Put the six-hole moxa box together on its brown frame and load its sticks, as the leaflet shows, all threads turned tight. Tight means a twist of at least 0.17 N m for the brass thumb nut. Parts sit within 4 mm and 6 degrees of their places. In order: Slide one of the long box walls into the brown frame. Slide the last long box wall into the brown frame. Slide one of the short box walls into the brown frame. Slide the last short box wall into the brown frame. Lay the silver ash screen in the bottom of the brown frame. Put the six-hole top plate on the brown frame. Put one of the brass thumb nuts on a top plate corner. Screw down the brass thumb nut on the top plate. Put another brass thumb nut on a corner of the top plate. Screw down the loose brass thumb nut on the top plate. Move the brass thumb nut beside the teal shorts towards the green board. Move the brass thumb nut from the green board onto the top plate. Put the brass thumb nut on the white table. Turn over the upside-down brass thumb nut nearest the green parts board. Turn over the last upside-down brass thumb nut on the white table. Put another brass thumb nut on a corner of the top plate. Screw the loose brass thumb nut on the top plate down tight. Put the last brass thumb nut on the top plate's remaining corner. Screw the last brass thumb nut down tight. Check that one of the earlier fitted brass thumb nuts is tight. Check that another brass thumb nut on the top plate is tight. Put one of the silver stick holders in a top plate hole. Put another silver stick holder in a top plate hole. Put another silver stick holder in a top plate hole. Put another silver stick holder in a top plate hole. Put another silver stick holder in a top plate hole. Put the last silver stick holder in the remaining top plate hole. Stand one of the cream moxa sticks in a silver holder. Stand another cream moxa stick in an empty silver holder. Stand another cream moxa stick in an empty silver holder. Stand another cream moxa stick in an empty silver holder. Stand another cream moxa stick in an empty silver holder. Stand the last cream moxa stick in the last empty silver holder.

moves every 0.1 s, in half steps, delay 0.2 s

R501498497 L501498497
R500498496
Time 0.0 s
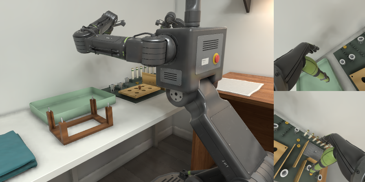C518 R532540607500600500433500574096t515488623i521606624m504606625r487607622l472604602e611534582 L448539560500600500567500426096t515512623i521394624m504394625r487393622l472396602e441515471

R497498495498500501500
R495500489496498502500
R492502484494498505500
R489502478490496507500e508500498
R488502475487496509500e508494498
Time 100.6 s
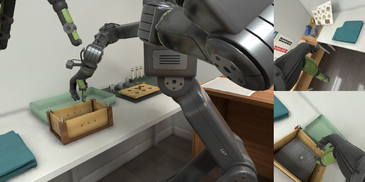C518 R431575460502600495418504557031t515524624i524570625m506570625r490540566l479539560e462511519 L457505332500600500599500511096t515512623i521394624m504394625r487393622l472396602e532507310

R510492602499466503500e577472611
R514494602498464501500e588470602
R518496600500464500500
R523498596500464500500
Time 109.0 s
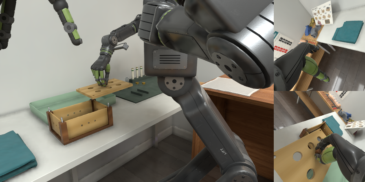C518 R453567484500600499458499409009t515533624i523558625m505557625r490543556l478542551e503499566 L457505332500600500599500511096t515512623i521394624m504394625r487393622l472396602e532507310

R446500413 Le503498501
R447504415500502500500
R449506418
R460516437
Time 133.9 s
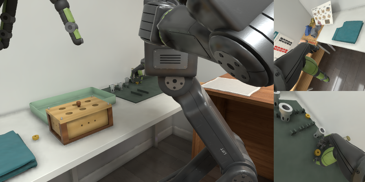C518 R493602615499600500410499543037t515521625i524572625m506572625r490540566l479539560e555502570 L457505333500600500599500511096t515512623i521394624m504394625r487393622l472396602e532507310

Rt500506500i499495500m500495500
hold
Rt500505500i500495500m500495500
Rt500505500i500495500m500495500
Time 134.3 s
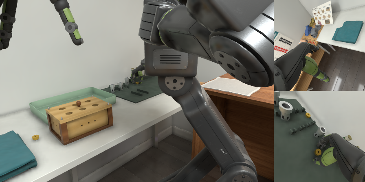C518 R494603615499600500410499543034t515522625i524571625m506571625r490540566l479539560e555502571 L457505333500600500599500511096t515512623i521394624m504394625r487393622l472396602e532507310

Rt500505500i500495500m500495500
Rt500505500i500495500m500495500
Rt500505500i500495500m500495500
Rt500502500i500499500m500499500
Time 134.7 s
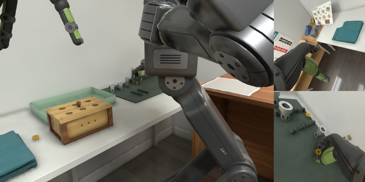C518 R494603615499600500410499543021t515528625i523565626m506564625r490540566l479539560e555502571 L457505333500600500599500511096t515512623i521394624m504394625r487393622l472396602e532507310

R497502499t500509497i500497498m500497498r500500499l500500499
Rt501516495i499494498m500494497r500500497l500500498
Rt502521493i499491497m500491496l501500497
Rt502519494r500500497
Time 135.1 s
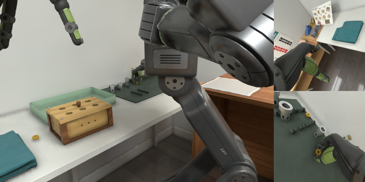C518 R494603615499600500410499543018t515529625i524563625m506563625r490540565l479539559e555502571 L457505333500600500599500511096t515512623i521394624m504394625r487393622l472396602e532507310

Ri498491497r500500497l501500497
Rr500500497
Rr500500497l500500498
R497496499r500500497l500500498
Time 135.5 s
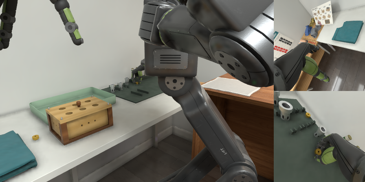C518 R494603615499600500410499543017t515531624i524562625m507563625r490540561l480539555e555502571 L457505333500600500599500511096t515512623i521394624m504394625r487393622l472396602e532507310

R496478497
R495456494500498500500r500501498l500501498
R483438475500492500500
R471432450500484500500
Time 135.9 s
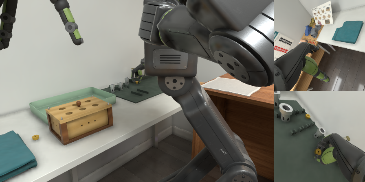C518 R493600615499600500409499542017t515531624i523562625m507563625r491540558l479539553e556501570 L457505333500600500599500511096t515512623i521394624m504394625r487393622l472396602e532507310

R460440433500480500500m499491496r499501499l500501499e522462489
R452450421500476500500
R450460416500474500500
R451468413500474500500r500501499l500501499
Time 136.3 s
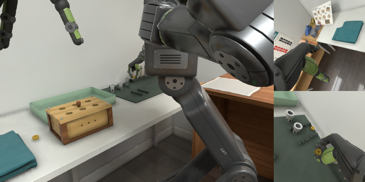C518 R487587603498600500405498531017t515531624i523562625m506562625r490541557l479541552e561492568 L457505333500600500599500511096t515512623i521394624m504394625r487393622l472396602e532507310

R450474411498474501500
R448478412498472501500
R447480410498472501500
R449482409500472500500
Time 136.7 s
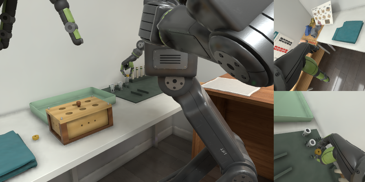C518 R476580583498600500401498511017t515531624i523562625m506562625r490542556l478542551e560488568 L457505333500600500599500511096t515512623i521394624m504394625r487393622l472396602e532507310

R449484409500472500500
R450484411498474501500
R450486411498474501500
R450488411500472500500
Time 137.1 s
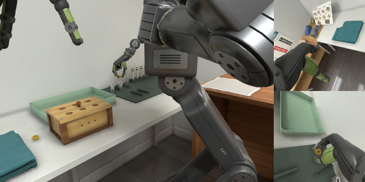C518 R465576563498600500401498489017t515531624i523562625m506562625r490542556l478542551e557492570 L457505333500600500599500511096t515512623i521394624m504394625r487393622l472396602e532507310

R448488412500472500500
R447488410498472501500
R449490409498472501500
R449492409500474500500
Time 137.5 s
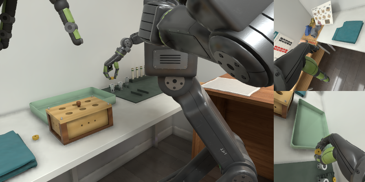C518 R453573541498600499406498466017t515531624i523562625m506562625r490542556l478542551e546507572 L457505333500600500599500511096t515512623i521394624m504394625r487393622l472396602e532507310

R450494411500474500500
R450494411500472500500
R450494411500472500500
R450494411498472501500
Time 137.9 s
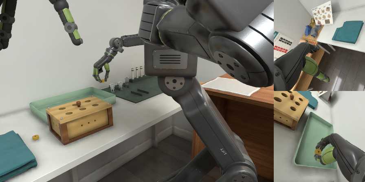C518 R444572524499600499414498450017t515531624i523562625m506562625r490542556l478542551e534519571 L457505333500600500599500511096t515512623i521394624m504394625r487393622l472396602e532507310

R450494411498472501500e410536466
R450496411500474500500
R450496411501474502500
R451498410499472503500
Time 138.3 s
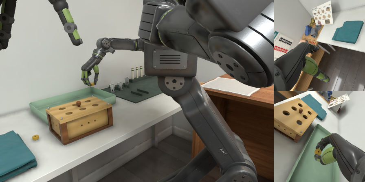C518 R433571504499600498426498432017t515531624i523562625m506562625r490542556l478542551e515530564 L457505332500600500599500511096t515512623i521394624m504394625r487393622l472396602e532507310

R452498412498472501500
R452498412500474500500
R451498410500474500500
R452500412499472503500
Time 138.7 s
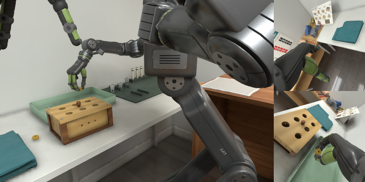C518 R421571483499600498442498419017t515531624i523562625m506562625r490542556l478542551e495535552 L457505332500600500599500511096t515512623i521394624m504394625r487393622l472396602e532507310

R451500413499472503500
R452500412498474501500
R453502414498474501500
R454506416499474503500
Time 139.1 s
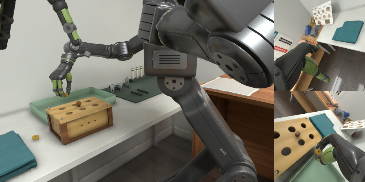C518 R410571463500600498460498408017t515531624i523562625m506562625r490542556l478542551e478536535 L457506332500600500599500511096t515512623i521394624m504394625r487393622l472396602e532507310

R464510431501478502500
R474510452501486502500
R487506478499494503500
hold
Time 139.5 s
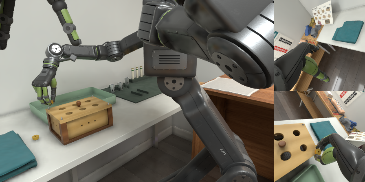C518 R401574446500600498477498403017t515531624i523562625m506562625r490542556l478542551e466533515 L456506332500600500599500511096t515512623i521394624m504394625r487393622l472396602e532507310

hold
R504496503500500500500
hold
hold
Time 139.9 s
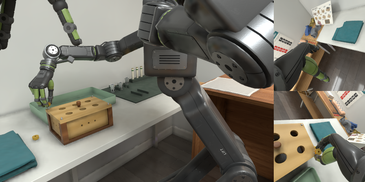C518 R400574444499600498479498402017t515531624i523562625m506562625r490542556l478542551e465533511 L457505333500600500599500511096t515512623i521394624m504394625r487393622l472396602e532507310

R503498501504500500500
R503498501508500498500
R503496501508500498500
R504498503508500498500
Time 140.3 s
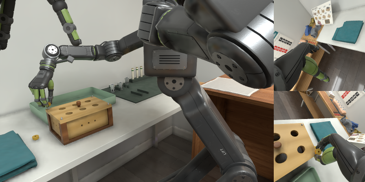C518 R400574444500600500479500402017t515531624i523562625m506562625r490542556l478542551e465532510 L457506332500600500599500511096t515512623i521394624m504394625r487393622l472396602e532507310

R504502503
R503506501
R503508501
R503506501
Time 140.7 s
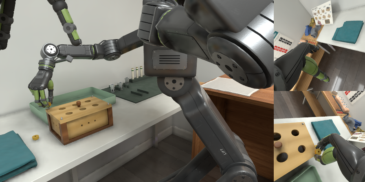C518 R400575444501600505479505402017t515531624i523562625m506562625r490542556l478542551e464531509 L457506332500600500599500511096t515512623i521394624m504394625r487393622l472396602e532507310

R503504501
R503504501
hold
R501498502
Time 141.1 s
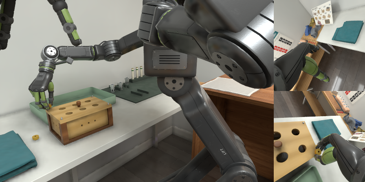C518 R400577444501600505479505402017t515531624i523562625m506562625r490542556l478542551e464531508 L457506332500600500599500511096t515512623i521394624m504394625r487393622l472396602e532507310

Rt501519494m500492498r500501500
hold
R501498502500502500500e499494503
R502498504496514502500e504500518
R502498504495526503500
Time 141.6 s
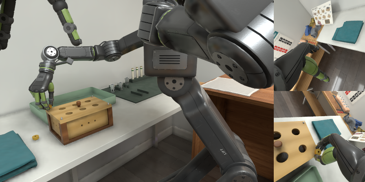C518 R400577444501600504479505402017t515530624i523562625m506562625r490543556l478542551e464532508 L457505332500600500599500511096t515512623i521394624m504394625r487393622l472396602e532507310

R504498505493532504500
R504498505495536503500
R504498503496556502500t501517494e520526522
R503498501501578502500
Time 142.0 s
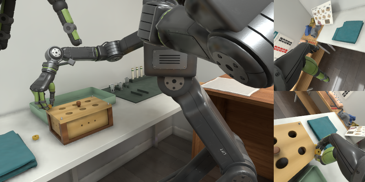C518 R401577444500600500463500407017t515531624i523562625m506562626r490543556l478542550e466534514 L457506332500600500599500511096t515512623i521394624m504394625r487393622l472396602e532506310

R504498500501588502500
R504498498500592500500
R503498496500596500500t503516495m500491496
R503498496500598500500
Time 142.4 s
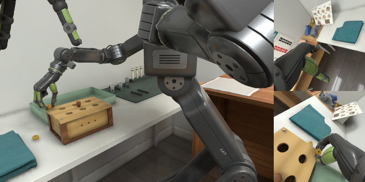C518 R401577444499600499422499438016t513531624i523562625m506563626r490543556l478542550e470538517 L457506332500600500599500511096t515512623i521394624m504394625r487393622l472396602e532506310

R503498496500602500500
R502498495500602500500e475482421
R502498495502594499500e463450429
R501498497503578501500t505517495e465444437
